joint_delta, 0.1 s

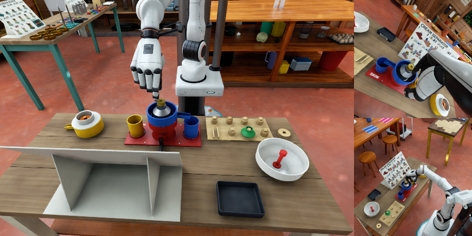R joints 27 -8 116 12 48 -52, 540 -156 927, 0 1 -100, 100 -2 0, 37, tips 22 24 176, 21 103 177, 9 62 105, -14 57 94, -30 55 84. Torso joints 330. Camera 1171 -39 1328, -76 -5 -65, -5 100 -2

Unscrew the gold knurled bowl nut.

R485525477490492523504t500500500i499510501m500500500r500500500l500500500
